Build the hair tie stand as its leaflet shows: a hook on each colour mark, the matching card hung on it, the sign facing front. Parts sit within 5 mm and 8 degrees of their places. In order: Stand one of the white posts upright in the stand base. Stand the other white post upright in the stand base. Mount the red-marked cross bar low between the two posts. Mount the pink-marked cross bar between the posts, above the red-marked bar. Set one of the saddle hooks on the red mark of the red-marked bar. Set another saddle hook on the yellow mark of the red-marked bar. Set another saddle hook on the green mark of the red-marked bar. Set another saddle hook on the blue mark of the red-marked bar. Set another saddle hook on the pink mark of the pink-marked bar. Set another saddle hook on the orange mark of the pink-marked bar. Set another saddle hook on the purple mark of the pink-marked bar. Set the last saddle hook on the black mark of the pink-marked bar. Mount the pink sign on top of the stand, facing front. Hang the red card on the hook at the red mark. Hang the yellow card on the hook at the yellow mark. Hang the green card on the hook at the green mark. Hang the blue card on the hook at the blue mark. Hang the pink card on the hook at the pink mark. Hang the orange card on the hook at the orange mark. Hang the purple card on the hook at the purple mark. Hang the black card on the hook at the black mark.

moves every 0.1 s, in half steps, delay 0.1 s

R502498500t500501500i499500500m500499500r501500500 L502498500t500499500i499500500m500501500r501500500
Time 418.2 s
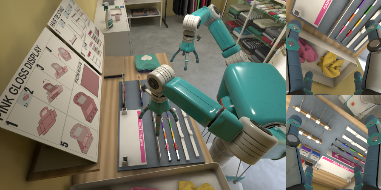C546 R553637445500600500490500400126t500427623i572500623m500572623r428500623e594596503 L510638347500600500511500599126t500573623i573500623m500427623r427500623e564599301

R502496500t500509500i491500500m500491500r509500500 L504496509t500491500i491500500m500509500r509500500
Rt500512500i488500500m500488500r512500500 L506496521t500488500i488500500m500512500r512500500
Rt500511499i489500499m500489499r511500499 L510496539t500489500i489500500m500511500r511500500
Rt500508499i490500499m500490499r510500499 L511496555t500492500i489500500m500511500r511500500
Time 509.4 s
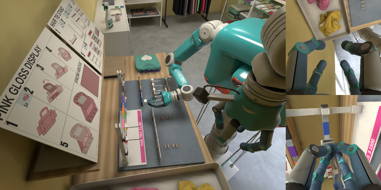C546 R501673397404525490524566429000t500493623i508500623m500507623r493500623e543658476 L543578294500600500444500583042t500528623i528500623m500472623r472500623e610550282

R441474420497498505500
R437480431499498504500i495499498r507499496
R433490454t500506497i495499498m499491495r507499496
R434498475i494499497m499490494r508499495
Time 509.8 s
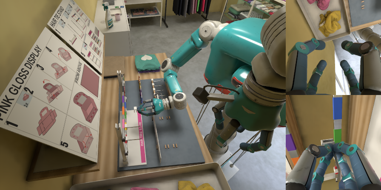C546 R487669381403521490522566428000t500493623i508500623m500507623r494500623e536658460 L543578294500600500444500583042t500528623i528500623m500472623r472500623e610550282

R444502487i494499497r508499495
R458502494i494499497r508499495
R479500498i494499498r508499496
hold
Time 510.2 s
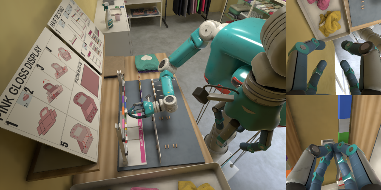C546 R476670378403521489522566428000t500493623i507500623m500506623r494500622e531655456 L543578294500600500444500583042t500528623i528500623m500472623r472500623e610550282

R501498504
Ri494499497r508499496
hold
Rt500505498i496499498m500493497r506499497
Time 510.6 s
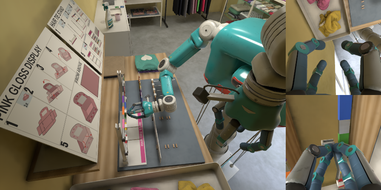C546 R476670378403521489522566428000t500493623i507500624m500506623r493500623e531655456 L543578294500600500444500583042t500528623i528500623m500472623r472500623e610550282

R502498500500502502500i497499498r506499497
R502502500503504504500t500505497i497499498m500493496r506499497
R504506499503506504500i496499498r506499497
R504508499503508504500i496499498r506499497
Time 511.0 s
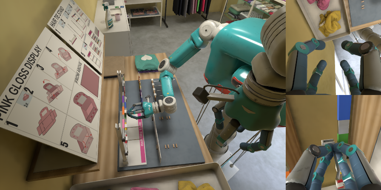C546 R476671378402520492520567428000t500493623i507500623m500506623r493500623e531655455 L543578294500600500444500583042t500528623i528500623m500472623r472500623e610550282

R502508500i496499498r506499497
R500510500i496499498r506499497
R500508500i496499498r506499497
Ri496499498r506499497
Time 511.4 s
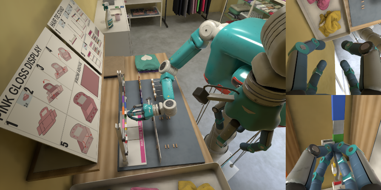C546 R476673378402519495517568428000t500493623i507500623m500506623r493500623e532656453 L543578294500600500444500583042t500528623i528500623m500472623r472500623e610550282

Ri496499498r506499496
Ri496499498r506499496
Ri496499498r506498497
R501500504i496499498r506498497
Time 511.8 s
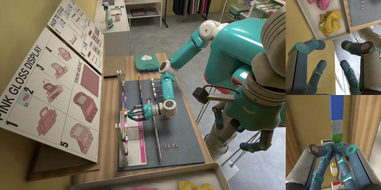C546 R476673378402519495517568428000t500493623i507500623m500506623r493500623e532657453 L543578294500600500444500583042t500528623i528500623m500472623r472500623e610550282

R501508504502498502500t500506497i496499498r506498497
R501514504502496502500i496499498r506498497
R500516502i496499498r506498497
R500512502i496499498r506498497
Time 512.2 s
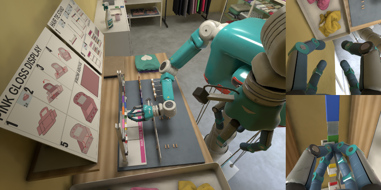C546 R476676379402518493518569429000t500493623i507500623m500507623r493500623e533657454 L543578294500600500444500583042t500528623i528500623m500472623r472500623e610550282

Ri496499498r506498497
R502500500i496499498r506498497
Ri496499498r506498497
Ri496499498r506498497
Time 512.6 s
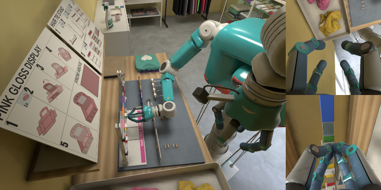C546 R476678378402519493518569429000t500493623i507500623m500507623r493500623e533657453 L543578294500600500444500583042t500528623i528500623m500472623r472500623e610550282

Rt500503498i498499499m500496498r503499498
Rt500501500i499500500m500499500r501500500
Rt500498500i502500500m500501500r498500500
Rt500497500i503500500m500503500r497500500
Rt500496499i504500499m500504499r496500499
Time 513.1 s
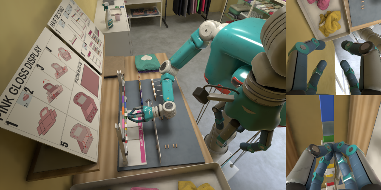C546 R476678378402519493518568429002t500492624i508500624m500508624r492500623e533657453 L543578294500600500444500583042t500528623i528500623m500472623r472500623e610550282

Rt500493500i508500500m500508500r493500500
Rm500507500
Ri505500500
Ri502500500
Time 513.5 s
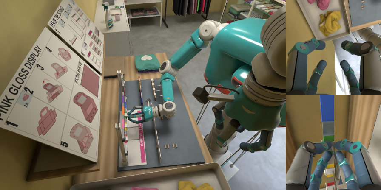C546 R476678378402519493518568429015t500486623i514500623m500514623r486500623e533657453 L543578294500600500444500583042t500528623i528500623m500472623r472500623e610550282

Rt500499500
Rr499500500
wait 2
R519494504
R542490506
R565486507e514510509
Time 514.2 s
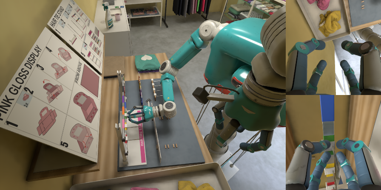C546 R477677379402519493518568429019t500484623i516500623m500516623r484500623e534657454 L543578294500600500444500583042t500528623i528500623m500472623r472500623e610550282

R576482513
R578488531500500498500
R574496552
R566504572502500498500
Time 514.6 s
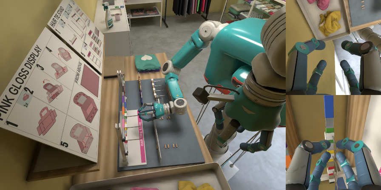C546 R492675382402520493519568429019t500484623i516500623m500516623r484500623e538660458 L543578294500600500444500583042t500528623i528500623m500472623r472500623e610550282

R560508584501500496500
R555508589501500494500
R551508590499500496500e527480584
R549510590499500496500e525472583
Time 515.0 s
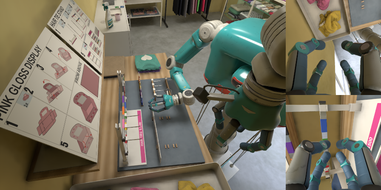C546 R505677399403523493522568430019t500484623i516500623m500516623r484500623e546660474 L543578294500600500444500583042t500528623i528500623m500472623r472500623e610550282

R549508592499500496500e529468582
R549508592501500496500e531462581
R548508592501500496500e528454578
R546510593501500496500
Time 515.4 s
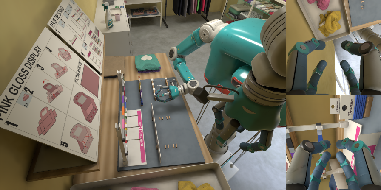C546 R516679419404527492524567430019t500484623i516500623m500516623r484500623e552652493 L543578294500600500444500583042t500528623i528500623m500472623r472500623e610550282

R544510593499500496500
R546510593499500496500
R546512593501500496500
R544514593501500496500e514436548
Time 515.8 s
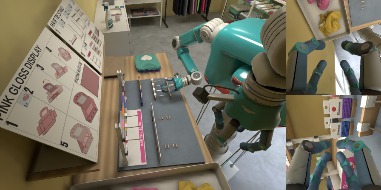C546 R526682439405530492527566430019t500484623i516500623m500516623r484500623e558640508 L543578294500600500444500583042t500528623i528500623m500472623r472500623e610550282

R544514595501500496500e510436541
R544514593501500496500e514442536
R546516593499500496500e514448530
R545520591499500494500
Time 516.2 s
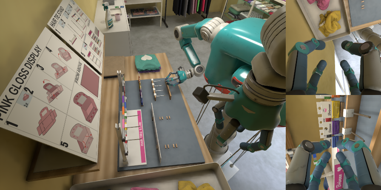C546 R535685460406534492530566431019t500484623i516500623m500516623r484500623e561626518 L543578294500600500444500583042t500528623i528500623m500472623r472500623e610550282

R545524589501500494500
R541532579501500496500
R534542565
R520544537500500498500
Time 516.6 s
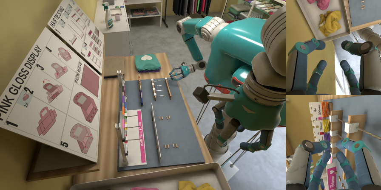C546 R545691479408537492532564431019t500484623i516500623m500516623r484500623e564618522 L543578294500600500444500583042t500528623i528500623m500472623r472500623e610550282

R509536514
R501520504
hold
hold
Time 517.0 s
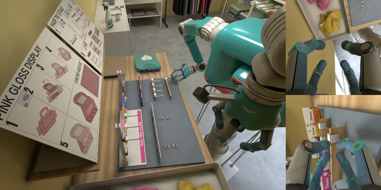C546 R547699484408538492533564430019t500484623i516500623m500516623r484500623e567622521 L543578294500600500444500583042t500528623i528500623m500472623r472500623e610550282

R502498500
R500500500t500501500
R487512498500500502500
R475526499501500504500
R471528500
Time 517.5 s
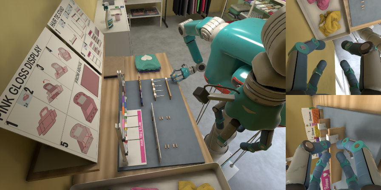C546 R546701484408538492532564431018t500484623i516500623m500516623r484500623e567623521 L543578294500600500444500583042t500528623i528500623m500472623r472500623e610550282

R473522499500500502500
R484512499
R494502499
hold
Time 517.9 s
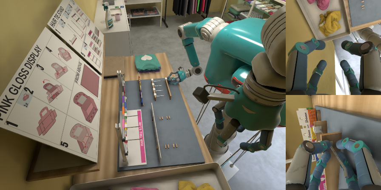C546 R541706483407536492531565431018t500485623i516500623m500516623r484500623e566626519 L543578294500600500444500583042t500528623i528500623m500472623r472500623e610550282

hold
Rt500501500m500499500r501500500
Rt500505500i495500500m500495500r505500500
Rt500505500
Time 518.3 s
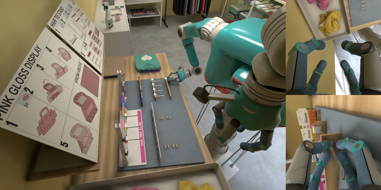C546 R541706483407536492531565431018t500485623i516500623m500516623r484500623e566626519 L543578294500600500444500583042t500528623i528500623m500472623r472500623e610550282

Rt500505500i495500500m500494500r505500500
Rt500505500i495500500m500494500r506500500
Rt500505500i495500500m500494500r505500500
Rt500505500i495500500m500494500r506500500
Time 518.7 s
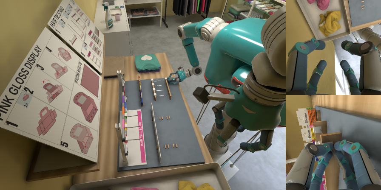C546 R541706483407536492531565431006t500491623i511500623m500510624r489500624e566626519 L543578294500600500444500583042t500528623i528500623m500472623r472500623e610550282

Rt500500499i494500499m500494499r506500499
Rt500502499i495500499m500497499r503500499
Rt500506496i494500496m500492495r507500495
Rt500509496i492500495m500490494r510500494
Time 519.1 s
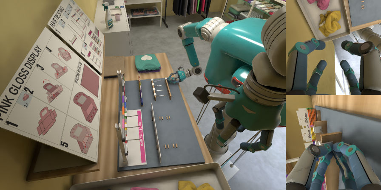C546 R541706483407536492531565431002t500492624i507500624m500507625r492500625e566626519 L543578294500600500444500583042t500528623i528500623m500472623r472500623e610550282

Rm500490494
Rt500506497i496500497m500493496r507500496
hold
hold
R502480500
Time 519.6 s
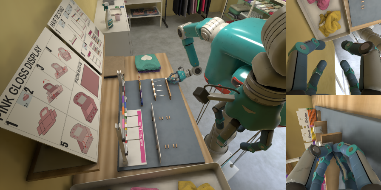C546 R541706483407536492531565431000t500493624i507500623m500507624r493500623e566626519 L543578294500600500444500583042t500528623i528500623m500472623r472500623e610550282

R502462500
R500456500e483470508
R500460502
R500476502
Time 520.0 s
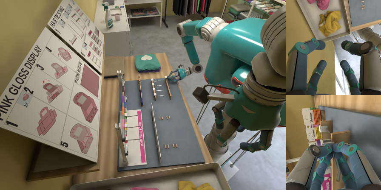C546 R541700483407536492531565431000t500493624i507500623m500507624r493500623e564622521 L543578294500600500444500583042t500528623i528500623m500472623r472500623e610550282

R502490500
hold
Ri496499499r507499497
R500498498
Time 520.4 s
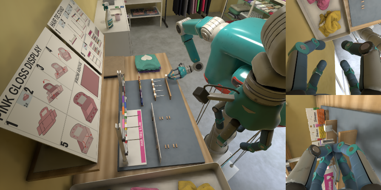C546 R541697483407536492531565431000t500493624i507500622m500507624r493500623e563620521 L543578294500600500444500583042t500528623i528500623m500472623r472500623e610550282

R491494486
R479488468500500502500
R466480446501500504500
R456474427499500504500
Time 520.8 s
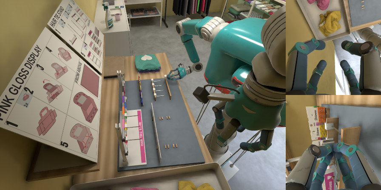C546 R539696480407536492531565431000t500493624i507500623m500507624r493500624e562620521 L543578294500600500444500583042t500528623i528500623m500472623r472500623e610550282

R451470418499500504500
R450470414499500506500
R452470414e474538473
R452468414499500504500e469540468
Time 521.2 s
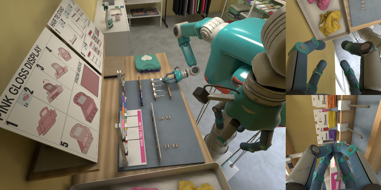C546 R528690463406532492529566430000t500493624i507500623m500507624r493500624e558625517 L543578294500600500444500583042t500528623i528500623m500472623r472500623e610550282

R452468414499500506500
R452468414499500506500
R452468414499500504500
R450468414499500504500
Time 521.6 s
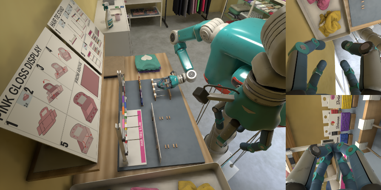C546 R518684444404528492526567430000t500493624i507500623m500507624r493500624e553634510 L543578294500600500444500583042t500528623i528500623m500472623r472500623e610550282

R450468414499500504500e464542444
R450470416499500504500t500506497i496499498r507499496e461540439
R448470417499500504500e462536434
R446470417499498504500e464532432
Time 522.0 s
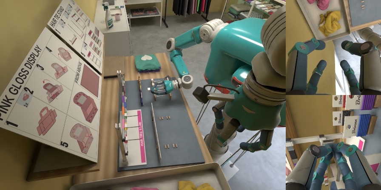C546 R507677425404525492524567430000t500493624i507500623m500507624r493500624e545644498 L543578294500600500444500583042t500528623i528500623m500472623r472500623e610550282

R446470417499498506500e461526428
R445472419499500506500
R438476425499500504500
R434482436498500502500
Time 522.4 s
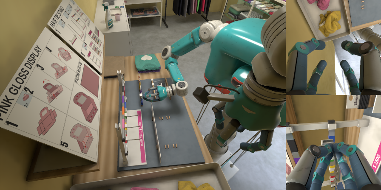C546 R494671407403521491521568429000t500493624i507500623m500507624r493500623e537650482 L543578294500600500444500583042t500528623i528500623m500472623r472500623e610550282

R434490458i496499498m500492496r507499496
R436498478t500507496i495499497m500491495r508499495
R447504490t500507497i496499498m500492496r507499496
R460502496t500506497i496499498r507499496
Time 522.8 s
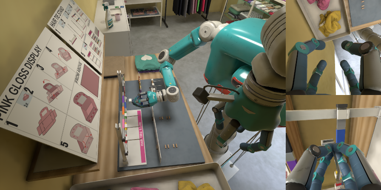C546 R480669397402520491520568429000t500493624i507500623m500507624r493500623e531650473 L543578294500600500444500583042t500528623i528500623m500472623r472500623e610550282

R479500498i496499498r507499497
R494498501i496499498r507499497
Ri496499498r507499496
Ri496499498r507499496
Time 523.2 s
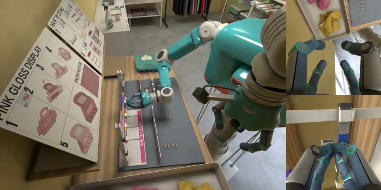C546 R474670396402520491520568429000t500493624i507500623m500507624r493500624e529649472 L543578294500600500444500583042t500528623i528500623m500472623r472500623e610550282

R502498502500500502500i496499498r507499496
R502506500i496499498r507499496
R502512500500498502500i496499498r507499496
R502512502i496499498r507499496
